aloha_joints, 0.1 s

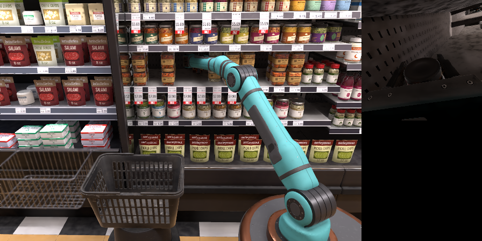R joints 64 48 49 -90 81 -83, 320 -1050 979, -82 -57 -1, -57 82 0, 71. Camera 523 729 1328, 2 -90 -43, -100 -2 -1
[1.124, 0.831, 0.854, -1.578, 1.413, -1.453, 0.65]

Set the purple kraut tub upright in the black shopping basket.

[1.118, 0.812, 0.885, -1.583, 1.384, -1.434, 0.58]
